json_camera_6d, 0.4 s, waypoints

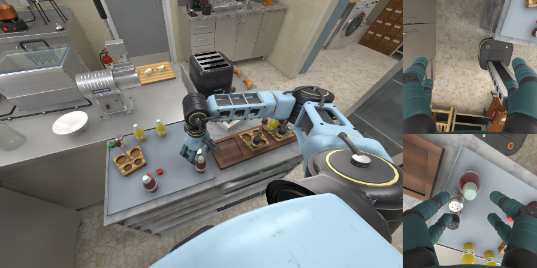R -15 72 558, 0 61 79, -68 58 -45, 54, tips 18 -35 132, 19 35 131, -19 35 131, -19 -36 132. L -464 150 208, 0 61 79, 87 -39 31, 112, tips 19 66 131, 19 -66 131, -19 -66 131, -19 66 131. Base. Head -30 52. Camera 613, 0 -61 -79
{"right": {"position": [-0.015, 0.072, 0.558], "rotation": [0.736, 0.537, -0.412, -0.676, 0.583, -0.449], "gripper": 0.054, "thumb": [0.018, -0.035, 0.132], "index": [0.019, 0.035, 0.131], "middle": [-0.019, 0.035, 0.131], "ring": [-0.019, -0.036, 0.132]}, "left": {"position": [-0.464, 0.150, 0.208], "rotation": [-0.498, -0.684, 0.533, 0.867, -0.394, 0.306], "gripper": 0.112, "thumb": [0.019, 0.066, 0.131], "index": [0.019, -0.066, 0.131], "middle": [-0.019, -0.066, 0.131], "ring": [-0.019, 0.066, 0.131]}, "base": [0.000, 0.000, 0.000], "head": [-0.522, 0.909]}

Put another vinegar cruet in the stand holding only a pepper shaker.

{"right": {"position": [-0.015, 0.088, 0.579], "rotation": [0.736, 0.537, -0.411, -0.676, 0.584, -0.449], "gripper": 0.018, "thumb": [0.018, -0.016, 0.132], "index": [0.019, 0.016, 0.131], "middle": [-0.019, 0.016, 0.131], "ring": [-0.019, -0.016, 0.132]}, "left": {"position": [-0.463, 0.149, 0.208], "rotation": [-0.499, -0.685, 0.531, 0.867, -0.394, 0.306], "gripper": 0.112, "thumb": [0.019, 0.066, 0.131], "index": [0.019, -0.066, 0.131], "middle": [-0.019, -0.066, 0.131], "ring": [-0.019, 0.066, 0.131]}, "base": [0.000, 0.000, 0.000], "head": [-0.508, 0.902]}
